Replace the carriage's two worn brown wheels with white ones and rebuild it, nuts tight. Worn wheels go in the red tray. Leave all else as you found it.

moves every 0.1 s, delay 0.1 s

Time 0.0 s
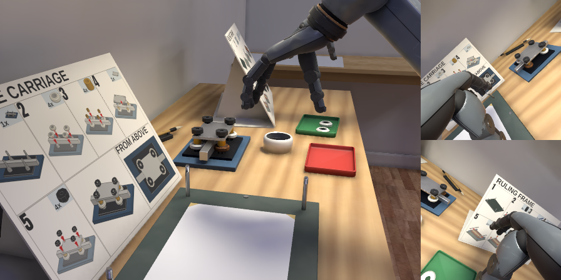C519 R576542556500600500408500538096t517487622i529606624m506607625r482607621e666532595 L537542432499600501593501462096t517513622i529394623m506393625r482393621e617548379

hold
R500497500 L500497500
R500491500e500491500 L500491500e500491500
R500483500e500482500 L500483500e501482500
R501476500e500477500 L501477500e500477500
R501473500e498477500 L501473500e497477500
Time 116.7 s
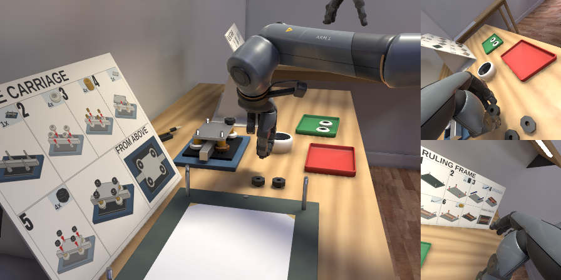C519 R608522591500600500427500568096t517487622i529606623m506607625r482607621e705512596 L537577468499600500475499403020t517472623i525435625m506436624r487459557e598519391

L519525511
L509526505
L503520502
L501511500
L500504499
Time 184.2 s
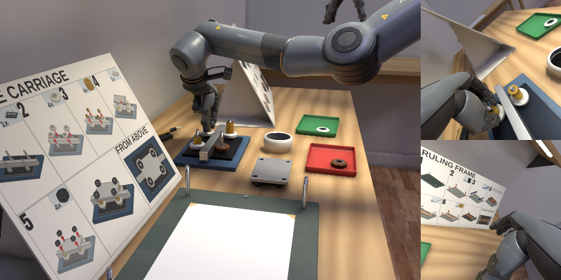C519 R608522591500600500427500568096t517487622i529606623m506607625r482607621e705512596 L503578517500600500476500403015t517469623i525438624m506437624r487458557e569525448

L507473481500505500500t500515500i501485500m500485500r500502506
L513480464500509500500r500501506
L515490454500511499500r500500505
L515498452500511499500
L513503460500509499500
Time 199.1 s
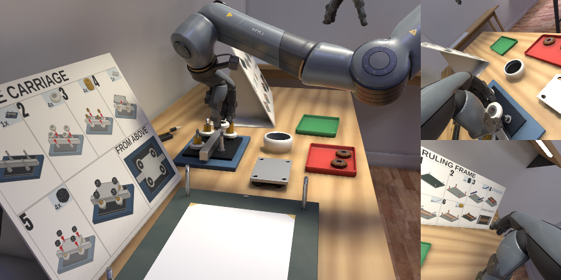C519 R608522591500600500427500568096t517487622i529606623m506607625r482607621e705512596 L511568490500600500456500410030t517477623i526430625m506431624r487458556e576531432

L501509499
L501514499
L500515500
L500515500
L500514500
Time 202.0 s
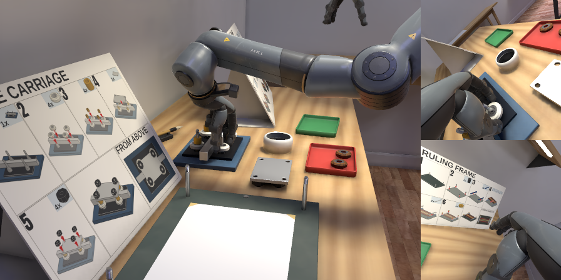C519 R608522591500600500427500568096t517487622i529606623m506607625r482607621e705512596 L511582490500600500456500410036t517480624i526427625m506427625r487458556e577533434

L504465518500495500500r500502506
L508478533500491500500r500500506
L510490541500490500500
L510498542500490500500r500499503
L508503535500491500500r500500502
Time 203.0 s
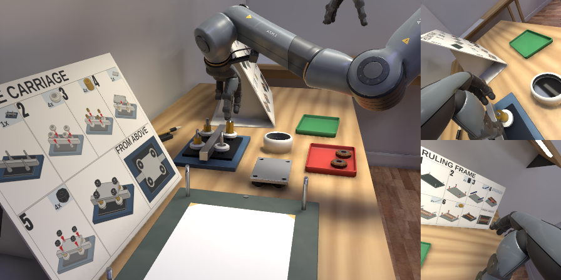C519 R608522591500600500427500568096t517487622i529606623m506607625r482607621e705512596 L517569513500600499476500403044t516484624i526423625m506423625r487460567e579536441

L500502500t500497500i500503500m500503500
L500511500t500491500i499508500m500508500
L500520499t500498500i500501500m500501500
L500515498t501494499i500503499m500502499r500500499
L500505499t500497500i500504500m500504500r500500499
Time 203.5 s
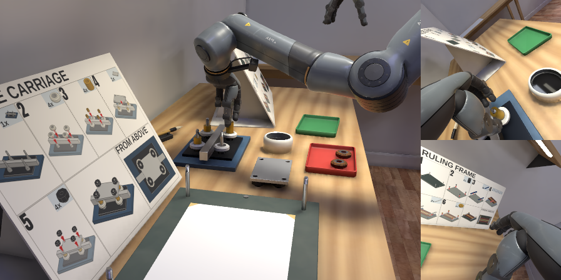C519 R608522591500600500427500568096t517487622i529606623m506607625r482607621e705512596 L517575513501600500476500403035t517479623i526427625m506427624r487460567e580536441

Lm500505500r500500501
Lt500497500m500504500r500500501
Lt500499500i500501500m500501500
Lt500499500i500502500m500502500
Lt500494500i499505500m500504500
Lt500491500m500505500
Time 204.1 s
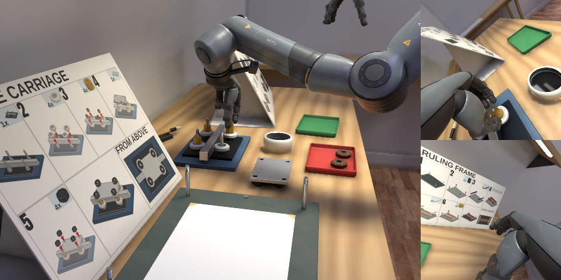C519 R608522591500600500427500568096t517487622i529606623m506607625r482607621e705512596 L517575513500600500476500403025t517475623i525432625m506433624r487460567e580537441

Lt500496500i499506500m500505500
Lt500496500i499506500m500505500
Lt500500499i500501500m500501500
Lt501495499i500502499m500501499r500500499
Lt501494498m500501499r500500497
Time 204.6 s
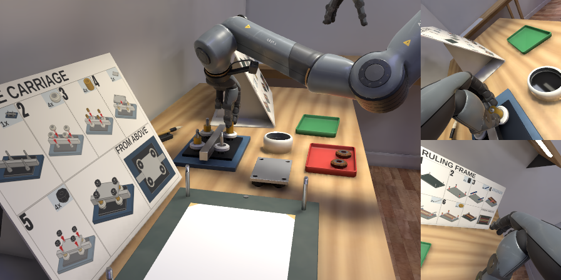C519 R608522591500600500427500568096t517487622i529606623m506607625r482607621e705512596 L517575513500600500476500403013t517468623i525438625m506439624r487460567e580537441

L500498500t500496499m500501499
L500487500t500496499i500503499r500500497
L499476497t500495499i500504498m500502499r500500497
L495477481t501494499i500505499r500500497e499497491
L492485464r500500497
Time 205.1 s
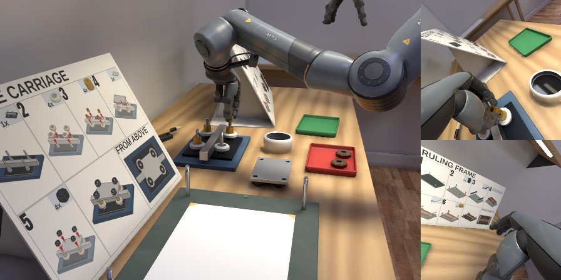C519 R608522591500600500427500568096t517487622i529606623m506607625r482607621e705512596 L517568512500600500476500403011t516466623i525439624m506439624r487460563e579535439

L490495457t501494498m500503499r500500497
L490500458t501493498
L492504467i500505498r500499497
L495505479t501494499i500504499m500502500
L498504490
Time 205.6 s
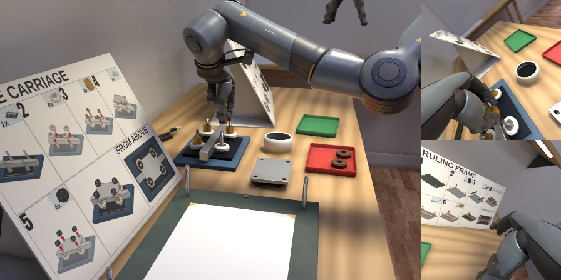C519 R608522591500600500427500568096t517487622i529606623m506607625r482607621e705512596 L512567492500600500476500403010t517466623i525439625m506440623r487459559e580534430

Lr500499499
L500500499m500502499
hold
hold
L500501500
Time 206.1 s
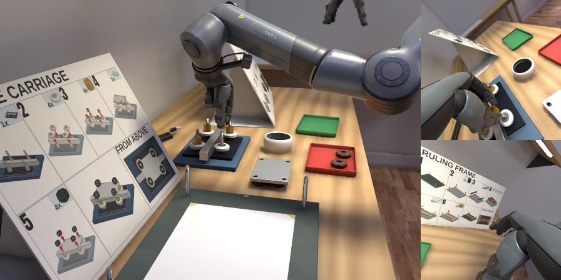C519 R608522591500600500427500568096t517487622i529606623m506607625r482607621e705512596 L511568490500600500476500403010t517466623i525439625m506439624r487458557e580534429

L500503500
L500509500
L500514500
L500516500
L500516500
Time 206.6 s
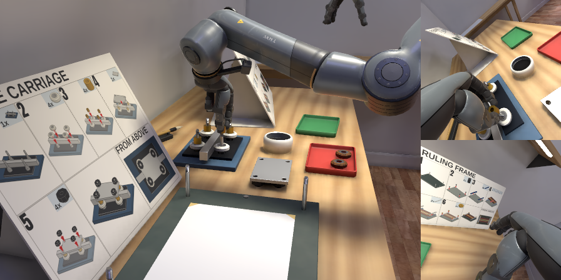C519 R608522591500600500427500568096t517487622i529606623m506607625r482607621e705512596 L511571490500600500476500403010t517466623i525439625m506439624r487458557e580535430

L500515500
L500512500
L501507500
hold
hold
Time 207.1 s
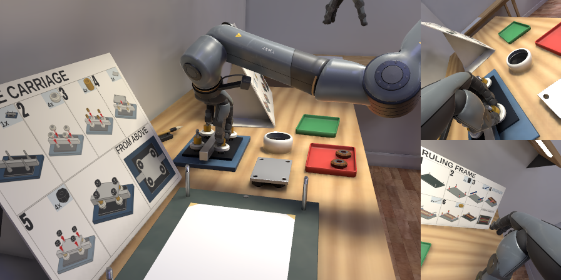C519 R608522591500600500427500568096t517487622i529606623m506607625r482607621e705512596 L511578490500600500476500403010t517466623i525439625m506439624r487458557e581536430

L500500500t501496499i500503499r500499500
L500500500500499500500t500499500i500501500m500501500r500499500
Lt500501500i500499500m500499500r500501500
L500500500500500500500t500501500i500499500m500498500r500501500
Lt500502500i500498500m500498500
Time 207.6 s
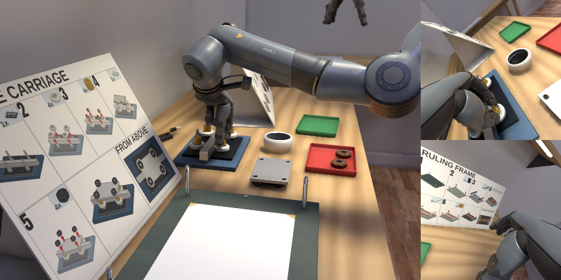C519 R608522591500600500427500568096t517487622i529606623m506607625r482607621e705512596 L511578490500600500476500403013t517468624i525437625m506438624r487458557e581536430

L500499500t500502500i500497500m500497500
L500493500t500506500i501494500m500494500r500500502
L500486500t500511500i501490500m500489501r500501505
L500483500t500516500i501486500m500485501r500501505
L501484499500499500500t500518500i502484500m500482501r500501506
L506485495500490500500t500518500i502483500m500482500r500501505
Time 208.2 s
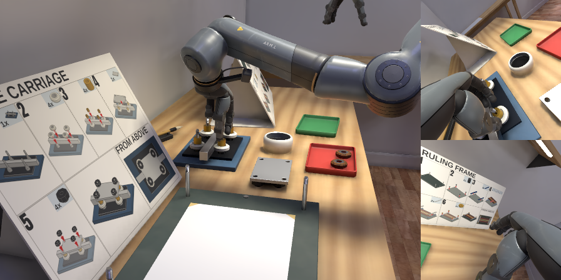C519 R608522591500600500427500568096t517487622i529606623m506607625r482607621e705512596 L511573490500600500476500403040t517481624i526424625m506424625r487459562e581535429

L511487490500480500500t500514500i501487500
L516491486500475500500r500500502e533517482
L518495484500474500500e537518484
L518497484500474500500
L518499484500475500500
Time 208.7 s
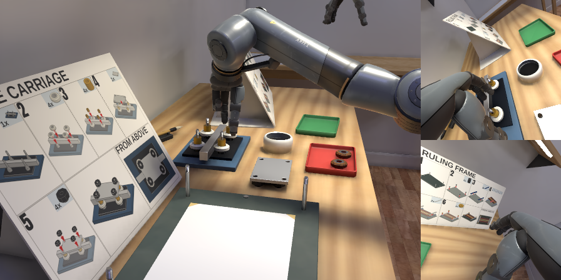C519 R608522591500600500427500568096t517487622i529606623m506607625r482607621e705512596 L518567483500600500517500401072t516498624i528409625m506409625r487460566e598543420

L518500484500475500500
L518500484500475500500
L518501484500475500500
L518502484500475500500e538510503
L517504484500475500500
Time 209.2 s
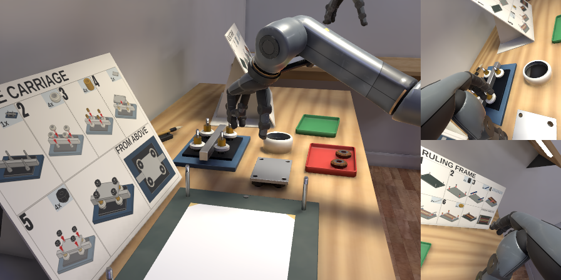C519 R608522591500600500427500568096t517487622i529606623m506607625r482607621e705512596 L528567473500600500561500421073t516498624i528409625m506409625r487460566e618549417

L516507485500475500500
L516511487499475500500e535503506
L515514488499475500500e530499498
L511518491499476500500e522496492
L506520495500478500500e514496493
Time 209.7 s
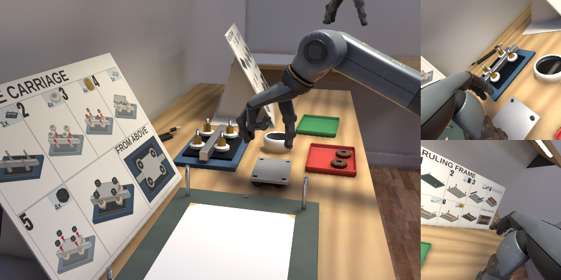C519 R608522591500600500427500568096t517487622i529606623m506607625r482607621e705512596 L536573465500600500591500459073t516498624i528409625m506409625r487460566e636550417

L503513498500486500500e507498497
L501505500e502499499
hold
hold
hold
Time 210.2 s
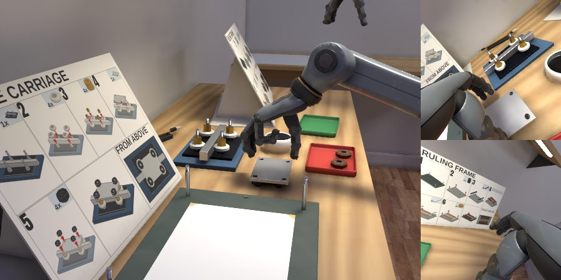C519 R608522591500600500427500568096t517487622i529606623m506607625r482607621e705512596 L537577465500600500597500475073t516498624i528409625m506409625r487460566e638549417

Lt500501500i500498500m500499500r500500501
Lt500506500i501493500m500495500r500501514
Lt500511499i501489499m500489500r500487541
Lt501513498i501488498m500486500r497456552
Lr495439539
Lm500494500r496448515
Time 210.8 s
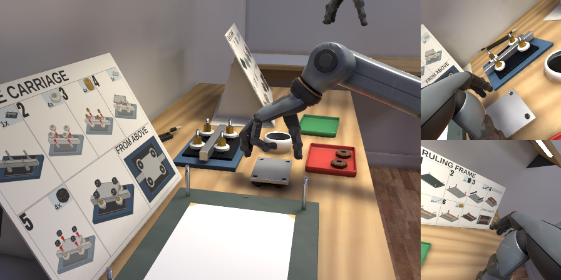C519 R608522591500600500427500568096t517487622i529606623m506607625r482607621e705512596 L537577465500600500597500475096t517510623i529396624m506396625r486436616e637549417

hold
Lr499488498
hold
hold
hold
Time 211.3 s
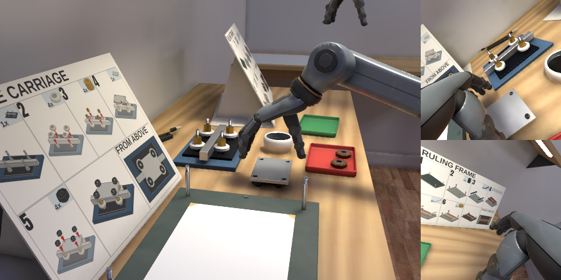C519 R608522591500600500427500568096t517487622i529606623m506607625r482607621e705512596 L537577465500600500597500475096t517513622i529394623m506393625r482393621e637549417

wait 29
L501502502500499500500t500495502i499505502m500504500r500504500
L501505504500497500500m500505500r500505500
L501513503
L501521501t500499500m500499499r500502500e503498495
L501521500t500495502i500504501m500501500e502497493
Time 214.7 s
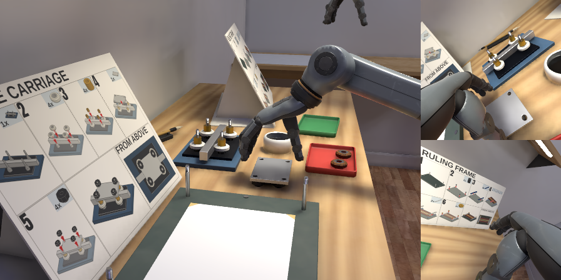C519 R608522591500600500427500568096t517487622i529606623m506607625r482607621e705512596 L538582466500600500597500477093t517508623i529399625m506397625r482398621e639549417

L500515499t499500500i500500499e502499497
L500508500i500498499m500503500
Li500498499
hold
hold
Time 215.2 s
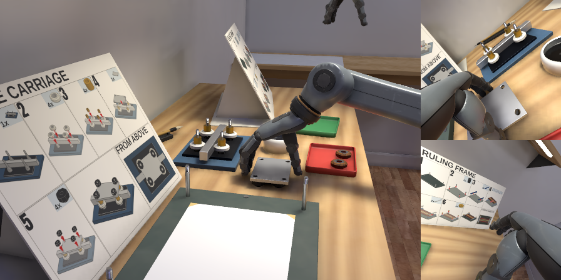C519 R608522591500600500427500568096t517487622i529606623m506607625r482607621e705512596 L538587466500600500597500477092t517508624i529399625m506399625r483399621e639549417

Lt500498500i500503500m500503500r500502500
L500500500t500492500i499508500m500508500r501507500
Lt500488500i499512500m500512500r501511500
Lt500489500i499511500m500511500r501511500
Lt500499500i500500501m500499500r501506500
Lt501484502i500506501m500501500r500501500
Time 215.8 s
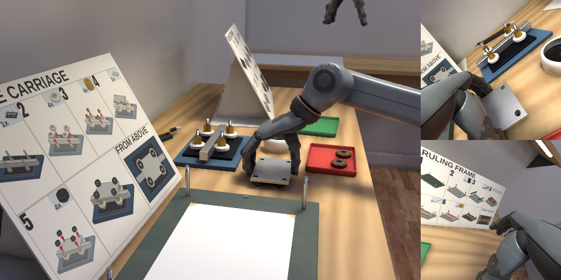C519 R608522591500600500427500568096t517487622i529606623m506607625r482607621e705512596 L538587466500600500597500477074t517500623i528410625m506409625r483409621e639549417

Lt502469500i499514501m500505500r500502500
Lt502462497i499519499m500509499r500504500
Li499520499m500510499
L500499500t502464496i498521499m500511499
L500497500
L500495500
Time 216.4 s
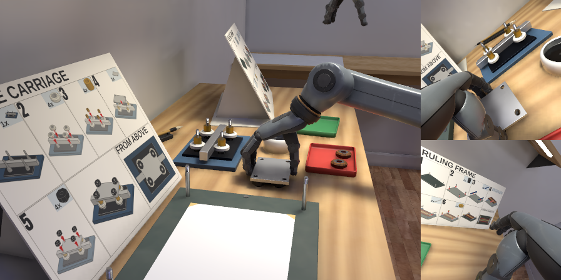C519 R608522591500600500427500568096t517487622i529606623m506607625r482607621e705512596 L538587466500600500597500477071t516497624i528409625m506408624r483408621e639549417

L500493500
L500495500
L500497500
hold
hold
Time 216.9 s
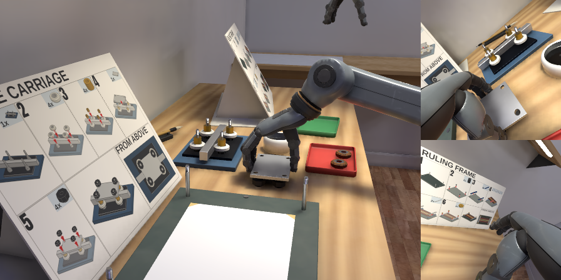C519 R608522591500600500427500568096t517487622i529606623m506607625r482607621e705512596 L538585466500600500597500477071t516497624i528409625m506408624r483408621e639549416

L500486500
L499473502
L493467509
L485467518
L477475527
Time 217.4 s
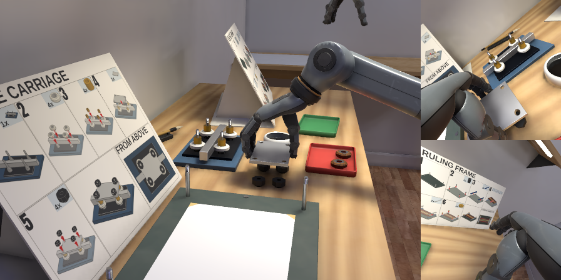C519 R608522591500600500427500568096t517487622i529606623m506607625r482607621e705512596 L537576467500600500597500477072t516497624i528409625m506408624r483408621e635549417

L472486534499501500500
L470494538
L470497538
L471498538
L471499537
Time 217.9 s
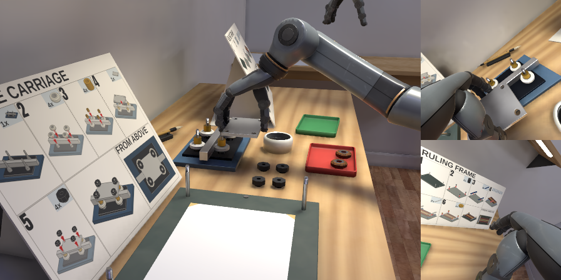C519 R608522591500600500427500568096t517487622i529606623m506607625r482607621e705512596 L522568486501600500597499476072t516497624i528409625m506408624r483408621e613552430

L474501534
L477501529
L483502522
L489503515
L495503507
